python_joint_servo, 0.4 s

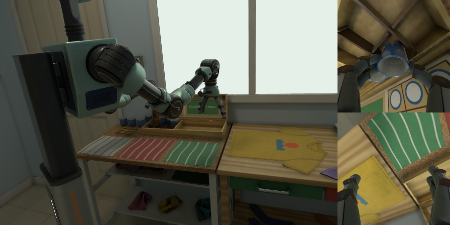R joints 44 -14 71 -11 -116 -85, 607 -129 205, 0 0 -100, 0 100 0, 126, tips 0 -75 146, 12 74 147, -12 74 147. L joints 30 15 71 21 -86 -116, 629 328 87, 27 -11 -96, 37 93 0, 51, tips 0 34 145, 12 -33 146, -12 -35 146. Torso joints 784. Base. Camera -257 -913 599, 57 76 -30, 77 -62 -10
right.servo_j([0.771, -0.241, 1.243, -0.192, -2.019, -1.486])
right.gripper.move(0.126)
right.move_thumb(0.000, -0.075, 0.146)
right.move_index(0.012, 0.074, 0.147)
right.move_middle(-0.012, 0.074, 0.147)
left.servo_j([0.517, 0.258, 1.248, 0.359, -1.507, -2.022])
left.gripper.move(0.051)
left.move_thumb(0.000, 0.034, 0.145)
left.move_index(0.012, -0.033, 0.146)
left.move_middle(-0.012, -0.035, 0.146)
torso.move(0.784)
base.move(0.000, 0.000, 0.000)

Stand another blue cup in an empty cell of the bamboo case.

left.servo_j([0.512, 0.253, 1.219, 0.355, -1.473, -2.031])
left.gripper.move(0.036)
left.move_thumb(0.000, 0.018, 0.141)
left.move_index(0.012, -0.021, 0.144)
left.move_middle(-0.012, -0.022, 0.144)
